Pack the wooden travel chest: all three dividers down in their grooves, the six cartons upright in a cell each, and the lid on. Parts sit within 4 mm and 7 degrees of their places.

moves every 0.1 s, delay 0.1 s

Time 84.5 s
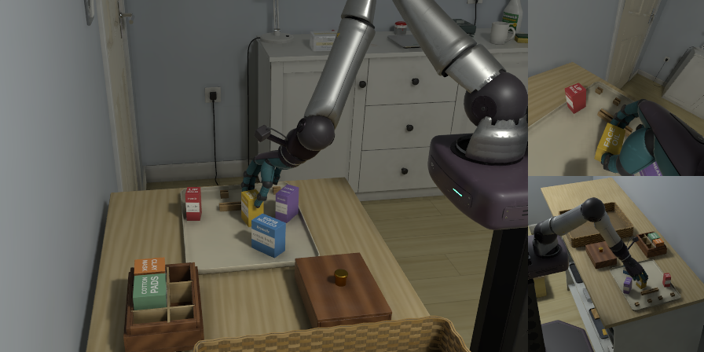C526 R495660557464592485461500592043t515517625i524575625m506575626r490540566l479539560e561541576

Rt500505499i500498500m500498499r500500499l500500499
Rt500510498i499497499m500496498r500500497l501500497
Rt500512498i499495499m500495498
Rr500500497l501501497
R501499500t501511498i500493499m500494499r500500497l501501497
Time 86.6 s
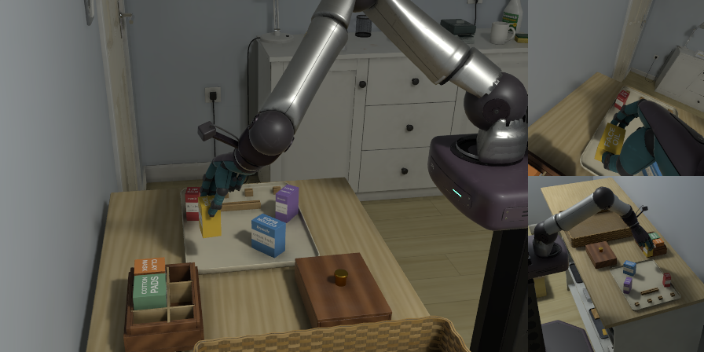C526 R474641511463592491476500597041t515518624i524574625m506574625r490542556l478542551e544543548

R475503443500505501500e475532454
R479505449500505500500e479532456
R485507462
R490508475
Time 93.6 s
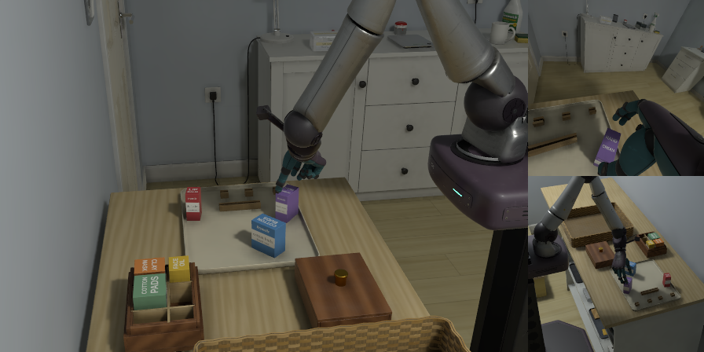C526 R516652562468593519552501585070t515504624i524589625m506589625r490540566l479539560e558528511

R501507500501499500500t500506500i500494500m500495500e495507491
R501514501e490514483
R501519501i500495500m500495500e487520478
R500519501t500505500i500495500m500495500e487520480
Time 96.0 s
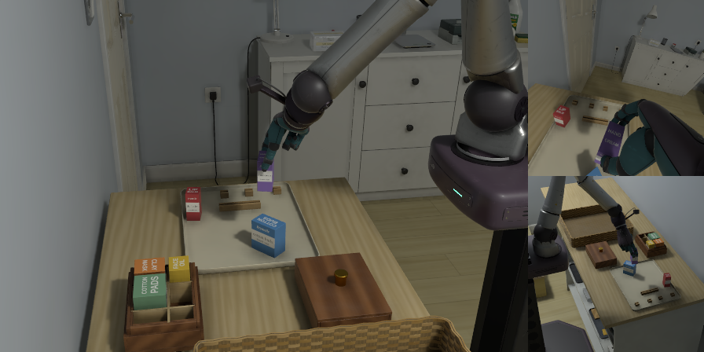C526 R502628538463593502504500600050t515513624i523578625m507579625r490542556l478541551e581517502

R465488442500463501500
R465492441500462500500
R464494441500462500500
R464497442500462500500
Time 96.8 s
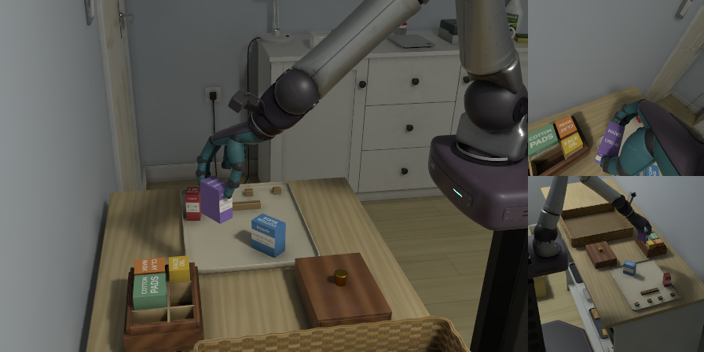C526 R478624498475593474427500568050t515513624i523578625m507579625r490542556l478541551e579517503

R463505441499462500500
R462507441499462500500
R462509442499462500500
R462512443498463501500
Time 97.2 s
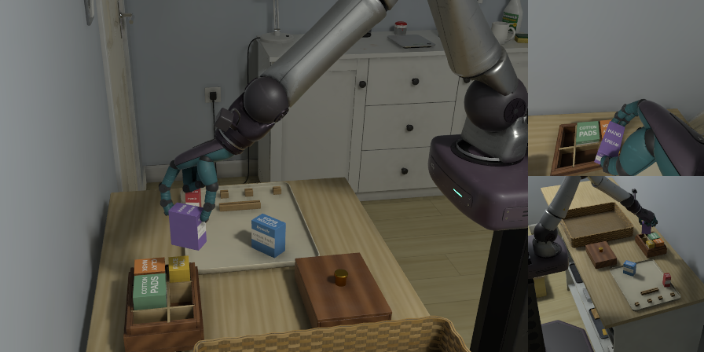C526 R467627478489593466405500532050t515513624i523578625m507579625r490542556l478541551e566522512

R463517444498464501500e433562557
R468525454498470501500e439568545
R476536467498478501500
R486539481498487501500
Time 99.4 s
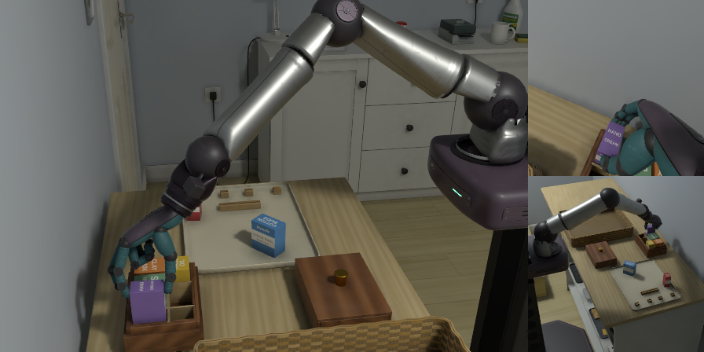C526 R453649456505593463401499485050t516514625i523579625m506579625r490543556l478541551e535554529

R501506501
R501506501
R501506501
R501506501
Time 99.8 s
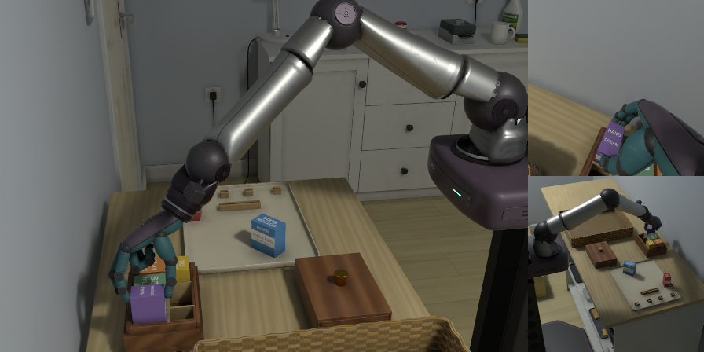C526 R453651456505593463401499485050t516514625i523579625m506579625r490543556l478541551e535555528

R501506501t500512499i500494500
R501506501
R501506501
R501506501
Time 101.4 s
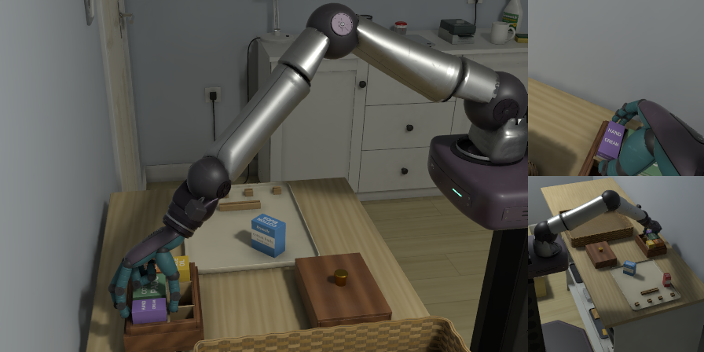C526 R453658455505593463401499485066t515506625i524587626m506587626r490541559l478540553e533559526

R501496501r500500503l500500503
R501490501r500500502l500500503
R501482507501500501500t500510500i500490500m500490500r500500503l501499503
R502473519504500501500l501499502
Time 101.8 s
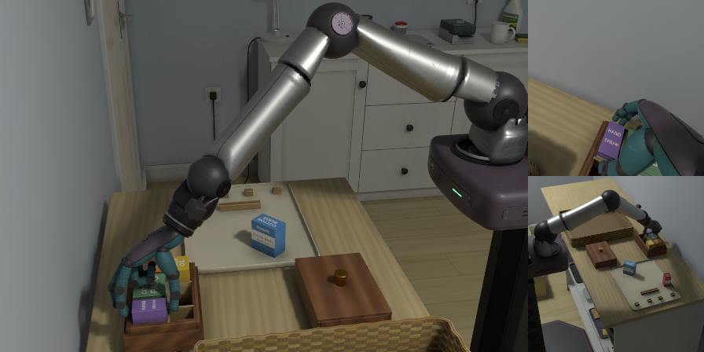C526 R453658455505593463401499485067t515506625i524588626m506588625r490540563l478540557e533558526

R504472530506501504500t500501500i500501500m500499500
R505477538508502507500t500506499i500498499m500496499r500500499l500500499
R506485542508503511500t501511498i499495499m500494498r500500497l501500497
R507490542508503512500t500502500i500496500m500496500r500500501l500500501
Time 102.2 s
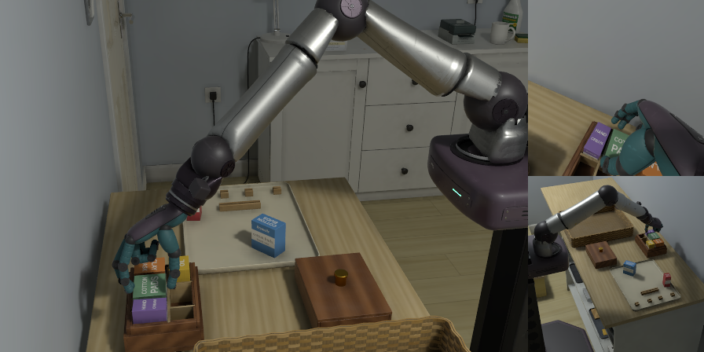C526 R454651462502594467401497486054t515512625i524582626m506581626r490540566l479539559e538549527

R507492541507503513500t500501500i500499500m500499500l500500501
R506491540507503513500t499496501m500502501r500500502
R505491540507504513500i500499500
R504492548508505514500e521498452
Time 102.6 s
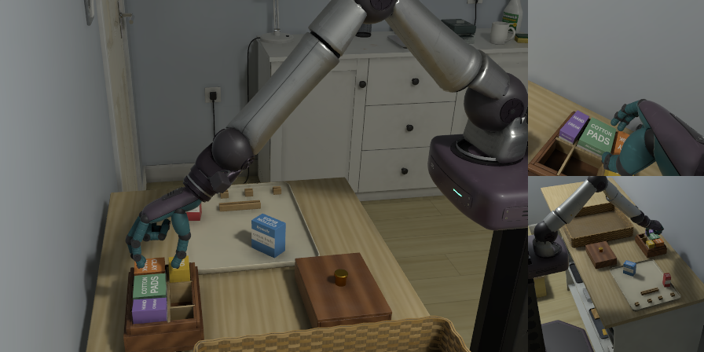C526 R455648475489596475402486488044t515518624i524578625m506576625r490540566l479539559e547539510

R505493557510506515500e516504459
R505495565512507513500e511507467
R506496568513508511500e507509474
R506497568513508507500e503508483
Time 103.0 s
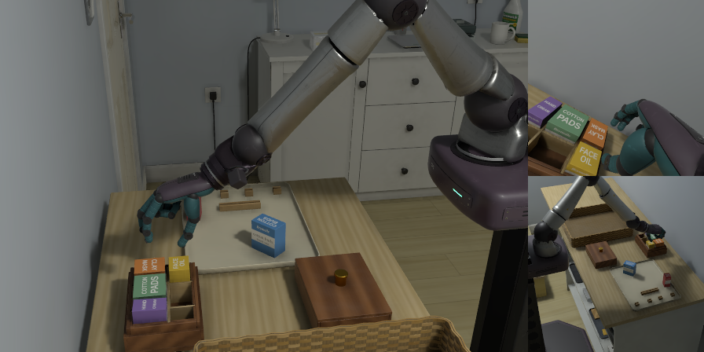C526 R456646493471595486405470491046t515516625i524577625m506577625r490540566l479539559e554539496

R506498568514508504500
R506499568514508500500
R505501567514508497500
R504501567515508492500
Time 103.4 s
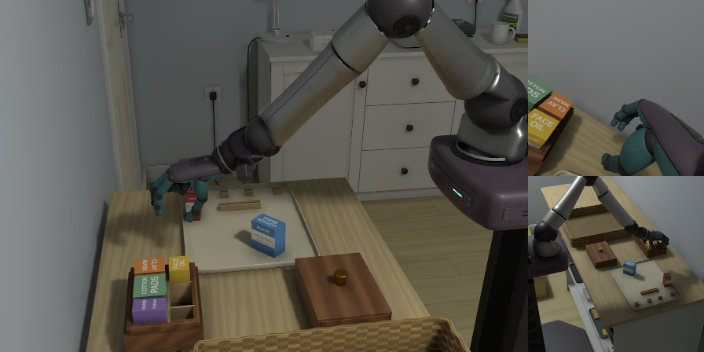C526 R458646516465594504406466495046t515516625i524577625m506577625r490540566l479539559e554541492

R504503567516508486500
R503504566517507480500
R503506566518506476500
R502506563517505479500
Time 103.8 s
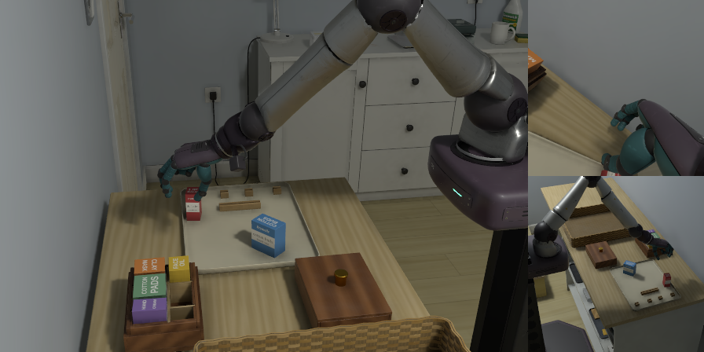C526 R459647537479595522402479498046t515516625i524577625m506577625r490540566l479539559e551540500

R502508558515504485500
R502511543511502491500
R502513527
hold
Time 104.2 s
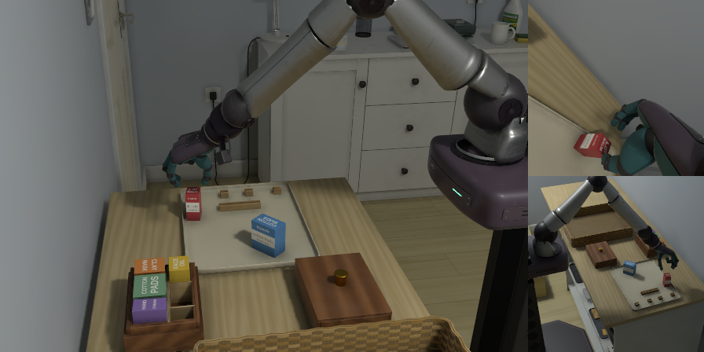C526 R460650557499592539400499501046t515516625i524577625m506577625r490540566l479539559e546539516

R501505505502500500500
R501502502501500500500
hold
hold
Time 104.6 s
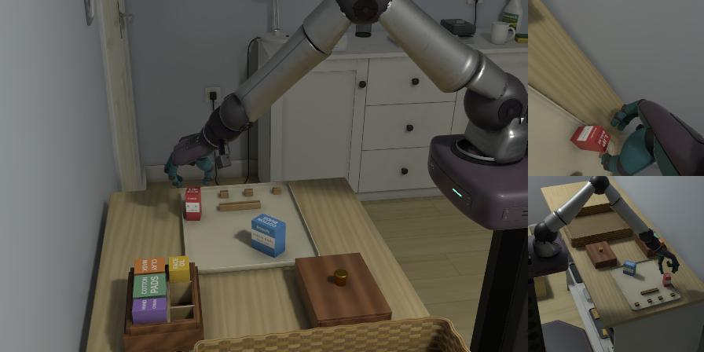C526 R460652560501591542400500501046t515516625i524577625m506577625r490540566l479539559e544541516

hold
R501502500
R501507501t500506500i500495500m500495500
R501514501
R501519501t500506500i500495500m500495500
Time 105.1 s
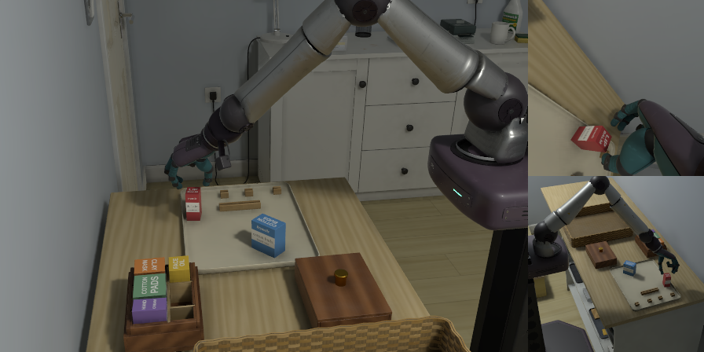C526 R460653560501591542400500501044t515517625i524576625m506576625r490540566l479539559e544542515

R501519501t500505500i500495500m500495500
R501515501t500505500i500495500m500495500
R501509500t500505500i500495500m500495500
Rt500500499i500499500m500495500
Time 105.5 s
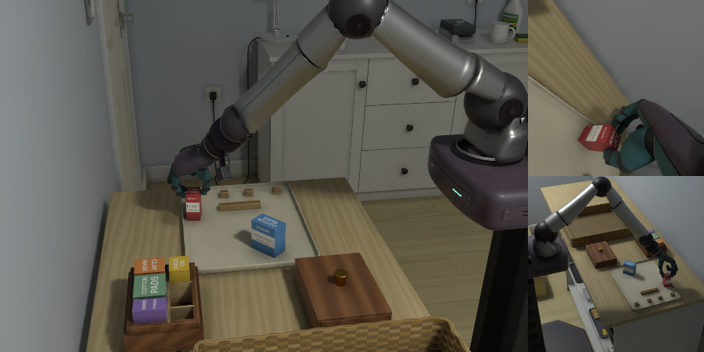C526 R461659561501591542400501501031t515524625i524570625m506570625r490540566l479539559e541547513

Rt501505498i500498499m500499499
Rt501510498i500496499m500498499r500501498l500500498
Rt502514497i499495499m500496498r500500497l501500497
Rr500500497
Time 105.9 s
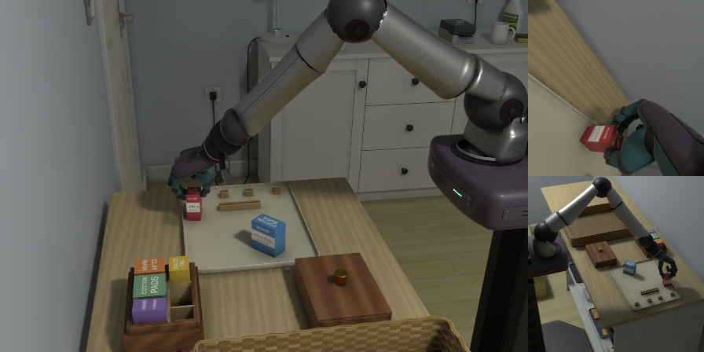C526 R461660561501591542400500501028t514525624i524568625m506568625r490540565l479539559e541548512

R501496501i499494498m500495498r500500497l501501497
R501490501r500500497
R501477498500499501500t501511498r500500497l500500498
R502462491500496501500r500500497l500500498
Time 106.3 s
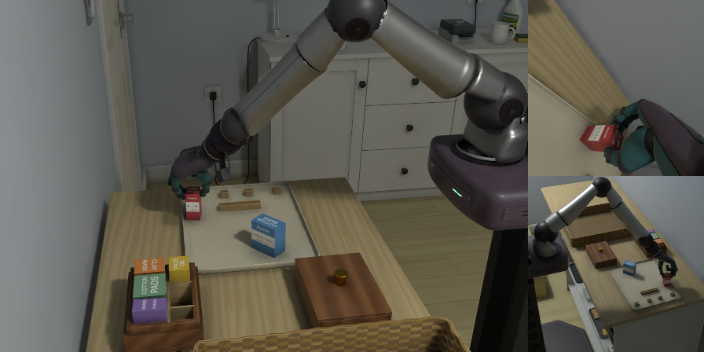C526 R461659561501591542400500501027t515526624i523568625m506568625r490540561l479540555e541547512

R503452479500490500500
R504450465500483500500r500501497l500501498
R505455451500476500500
R506463441500471500500
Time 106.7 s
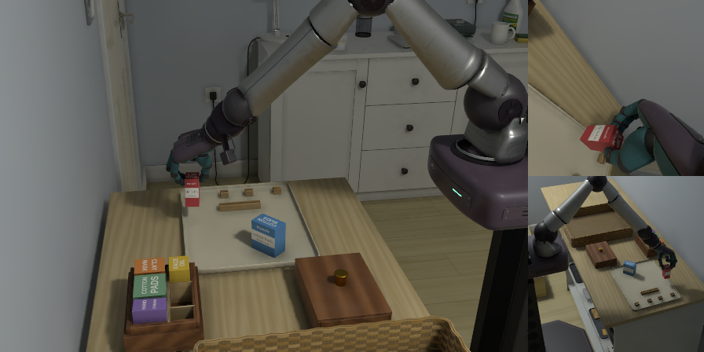C526 R461647555497591542400500492027t515526624i523568625m506568625r490540558l479540553e549536517

R507472435500468500500r500501499l500501499
R507480431500466500500
R507486429500465500500
R507490428500464500500r499501499
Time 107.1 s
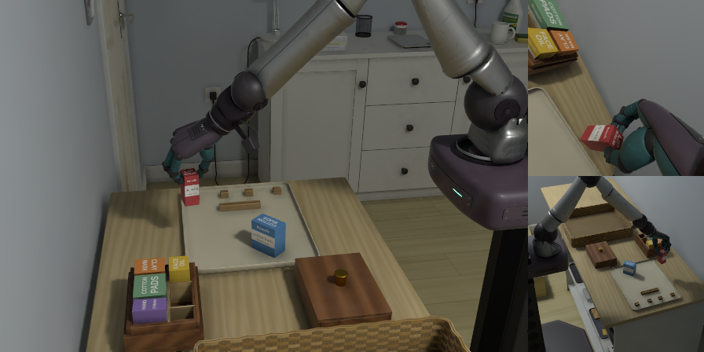C526 R462637535483591539409500460027t515526624i523568625m506568625r490542557l478541551e558526527

R507493428499464500500
R507496429499464500500
R506497429499464501500e479538566
R505498429499464501500e473550561
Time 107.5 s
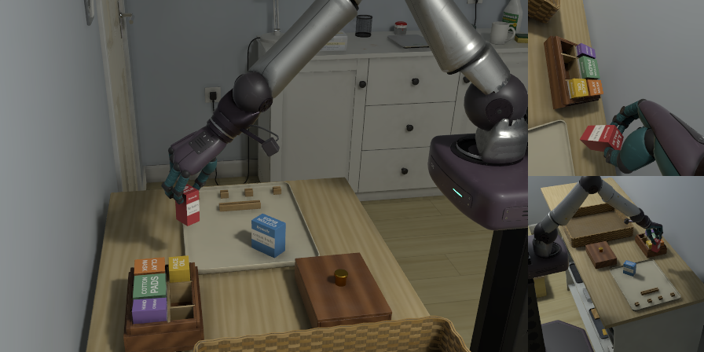C526 R464635511470591530432502427027t515526624i523568625m506568625r490542556l478541551e557528544

R505498430499465501500
R505499431498465500500
R505501431498465500500
R505504430498464500500
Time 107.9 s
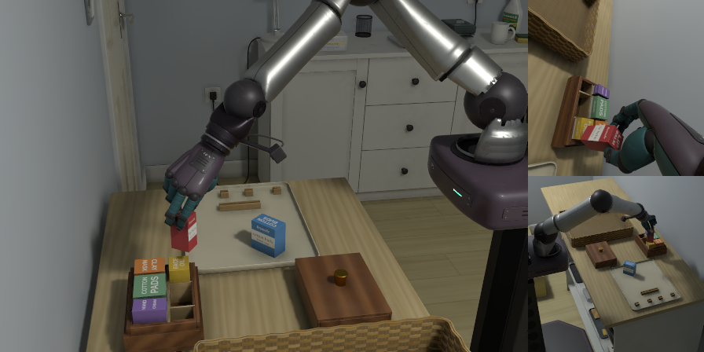C526 R465635487460590516466502406027t515526624i523568625m506568625r490542556l478541551e548544560

R505510433499466500500
R506518439499469500500
R505523454499477501500
R504524473500486501500
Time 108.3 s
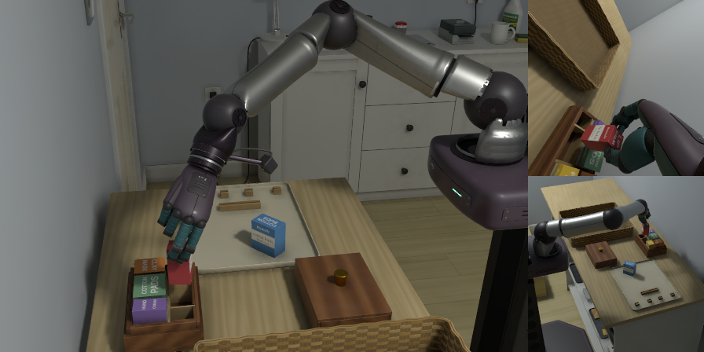C526 R466638465458591500503501400027t515526624i523568625m506568625r490542556l478541551e536566560

R503519488
hold
hold
R501501500499500500500
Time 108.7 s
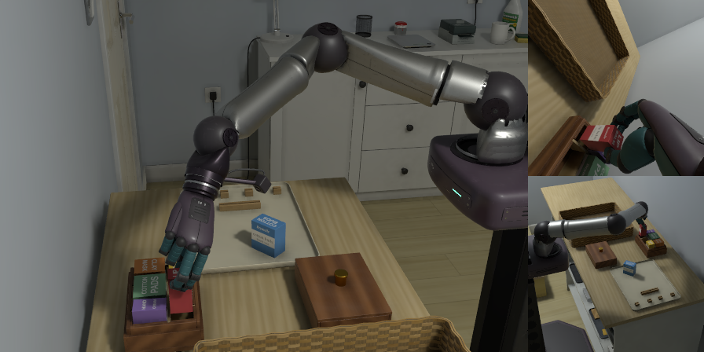C526 R467645457458590494515501401027t515526624i523568625m506568625r490542556l478541551e532574556

Re498507500
hold
hold
hold
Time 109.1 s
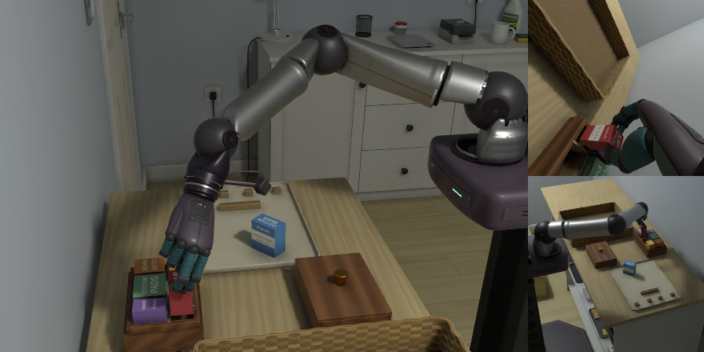C526 R467645457458590494515500401027t515526624i523568625m506568625r490542556l478541551e532576556

R501499501
R501501501501500500500
R500503500502500500500
R500505500503500500500
R500506499
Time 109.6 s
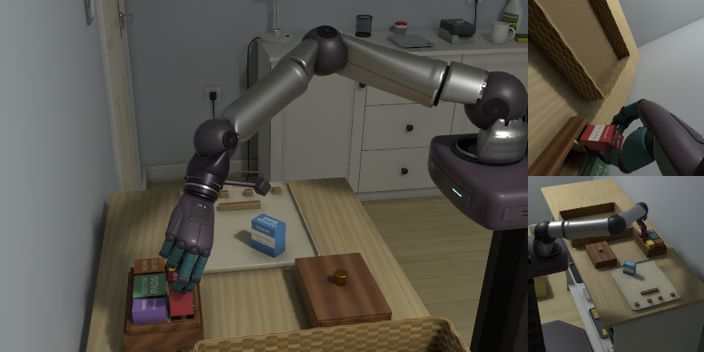C526 R467646457458591495515501401027t515526624i523568625m506568625r490542556l478541551e532576556

R501506500
R501507500
R501506501
R501506501
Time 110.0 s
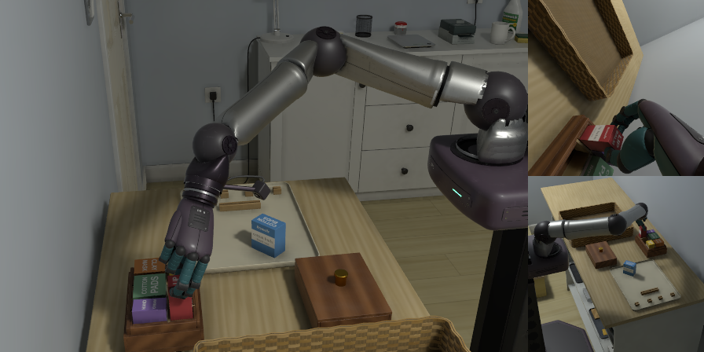C526 R467648457458591496515503401027t515526624i523568625m506568625r490542556l478541551e532576555

R501506501
R501506501
R501506500
R501506500
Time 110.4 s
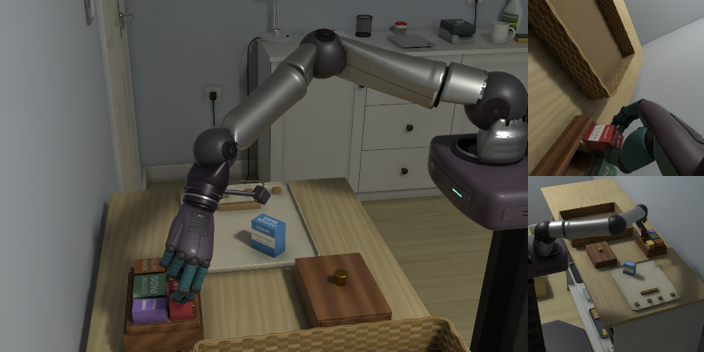C526 R467650457458591496515503401027t515526624i523568625m506568625r490542556l478541551e531577555

R501506501
R501507501
R501507501
R501507501
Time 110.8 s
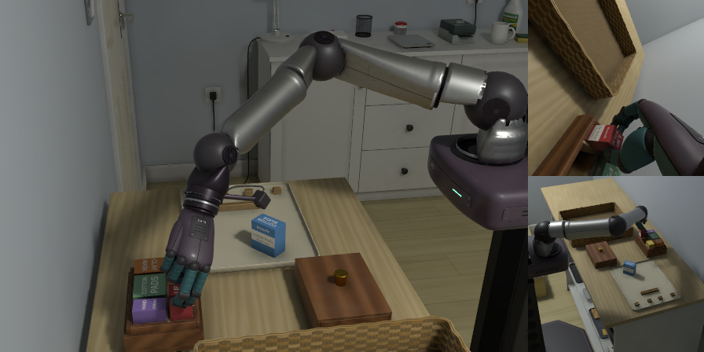C526 R467652457458591496515503401027t515526624i523568625m506568625r490542556l478541551e531578554

R501506501
R501506501
R501506500
R501506500
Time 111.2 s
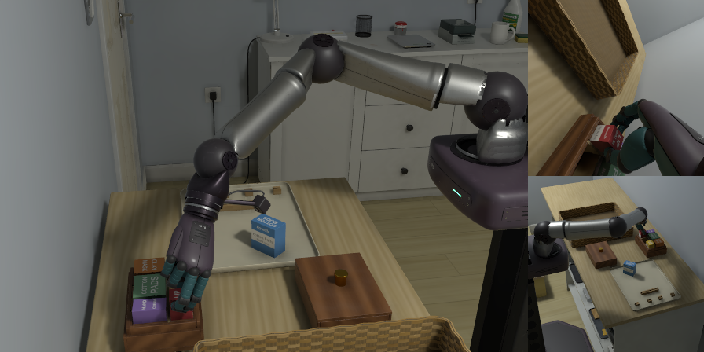C526 R467655457458591496515503401027t515526624i523568625m506568625r490542556l478541551e531580554

R501506500
R501506500t501509498i500496499m500497499
R501506500t500503500i500499500m500499500
R501505501t500499500i500501500m500501500
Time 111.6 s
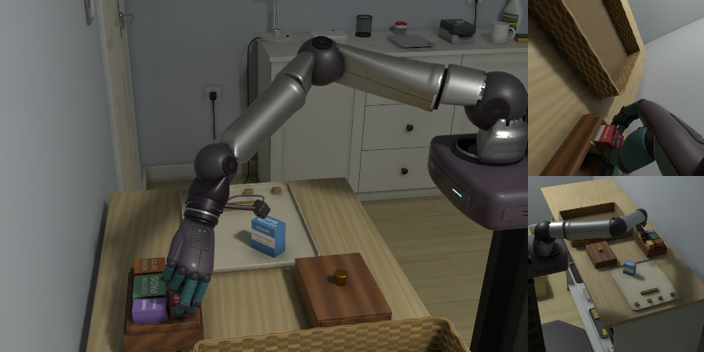C526 R467657457458591496515503401027t515526624i524568625m506568625r490542556l478541551e530581554

R501503501t500497500i500503500m500503500
Rt500495500i500505500m500505500
Rt500493500i500507500m500506500r500500503l500500503
Rt500495500i500508500r500499504l500499503
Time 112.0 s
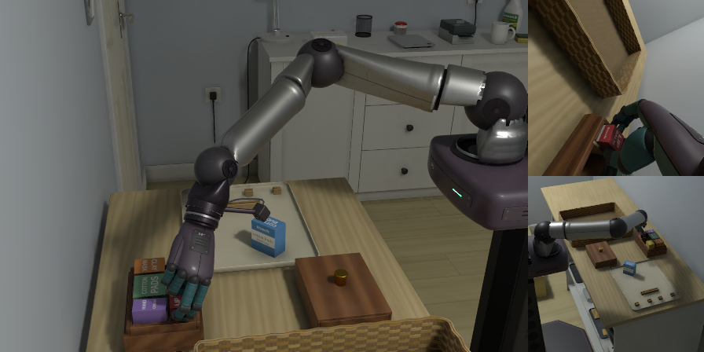C526 R467659457458591496515503401033t515523625i524570625m506571625r490542556l478541551e530582554

Ri500509501r500498507l501498506
Ri500504501r500500504
R501496500i500498500r500500503l500500503
R501490500r500500502l500500502
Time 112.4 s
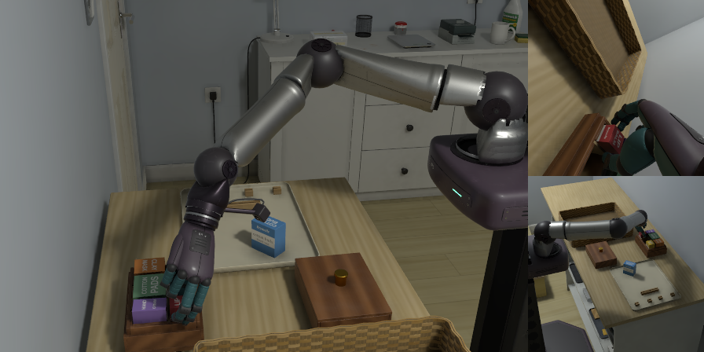C526 R467659457458591496515503401044t515518625i524579625m506575625r490541562l478540556e530582554

R503481504500501500500t500495500i500502500m500505500r500500502
R506471511500504499500r500500502e507480511
R512468523499508498500l501500501
R520471538498513499500r500499501
